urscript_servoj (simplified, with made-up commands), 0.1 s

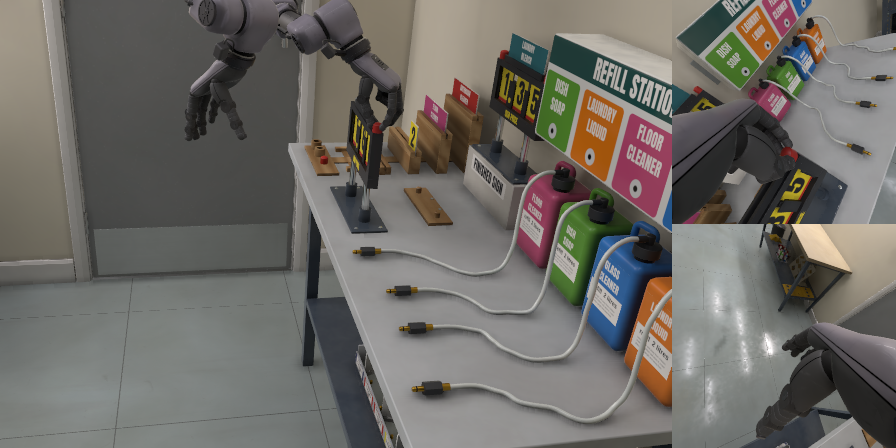R joints 53 -22 18 155 94 -15, 522 17 1025, 22 9 -97, -74 -63 -23, 96, tips 15 -12 123, 26 105 124, 5 106 125, -16 106 122, -40 102 103. L joints 3 1 89 -29 -70 57, 475 360 1014, 0 0 -100, -62 -79 -1, 10, tips 14 -35 124, 22 -61 126, 5 -60 125, -12 -43 56, -28 -40 51. Torso joints 715. Base. Camera 1720 -200 1453, -83 32 -45, 33 94 6
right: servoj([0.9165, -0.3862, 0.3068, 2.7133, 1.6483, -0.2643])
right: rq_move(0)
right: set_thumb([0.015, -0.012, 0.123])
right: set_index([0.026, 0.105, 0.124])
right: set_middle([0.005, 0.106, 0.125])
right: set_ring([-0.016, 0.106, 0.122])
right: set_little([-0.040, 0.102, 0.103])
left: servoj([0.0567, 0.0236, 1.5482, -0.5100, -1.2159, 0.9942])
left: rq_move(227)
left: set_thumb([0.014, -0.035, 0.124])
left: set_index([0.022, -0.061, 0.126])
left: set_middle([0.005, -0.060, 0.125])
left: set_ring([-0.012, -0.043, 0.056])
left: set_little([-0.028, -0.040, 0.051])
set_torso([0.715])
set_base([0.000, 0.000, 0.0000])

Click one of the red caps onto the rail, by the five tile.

right: servoj([0.9165, -0.3859, 0.3056, 2.7134, 1.6471, -0.2640])
left: servoj([0.0590, 0.0236, 1.5374, -0.5088, -1.2089, 0.9970])
left: rq_move(255)
left: set_thumb([0.015, -0.041, 0.122])
left: set_index([0.021, -0.058, 0.125])
left: set_middle([0.005, -0.058, 0.124])
left: set_little([-0.027, -0.040, 0.051])
